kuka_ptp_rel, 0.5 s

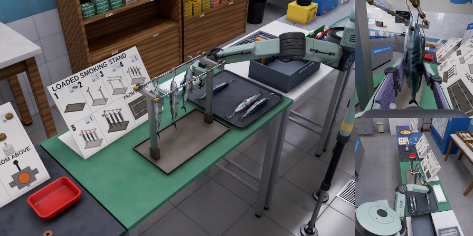R joints -69 117 118 96 147 101 54, 699 495 180, 1 100 -1, 99 -1 13, 39. Torso joints 618. Base. Camera 125 1550 947, 41 -68 -61, -87 -50 -2

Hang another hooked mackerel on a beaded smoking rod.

PTP_REL {A1 -0.36, A2 0.40, A3 4.18, A4 2.57, A5 2.27, A6 -0.26, A7 2.41}
GRIP(34.1)
